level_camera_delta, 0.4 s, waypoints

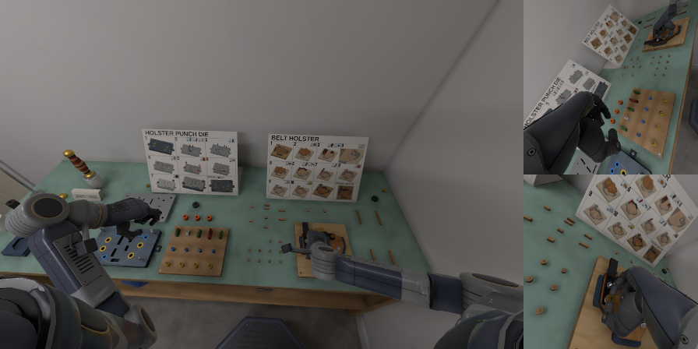R 175 731 280, -1 100 0, 25 0 97, 5, tips 18 33 106, 18 60 108, 6 45 62, -10 43 56, -22 41 51. L -338 535 265, 0 100 0, -67 0 -74, 10, tips 17 -29 107, 18 -65 108, 6 -44 74, -10 -40 66, -22 -39 59. Base. Head 3 48. Camera 768, 0 74 67, 100 0 0

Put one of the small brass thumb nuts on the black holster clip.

R500501498499525499495t500505498i501493497m500500500r500500500l501499501 L500500500500500500501t500500500i500500500m500500499r500500499l500500500 E501500
